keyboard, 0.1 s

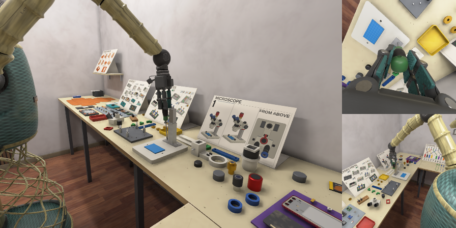R -28 187 898, 8 99 -7, 43 3 90, 30. Base. Camera 393, 0 25 97, 100 -2 0

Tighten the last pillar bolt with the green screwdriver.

> i1 e12 l1 x12
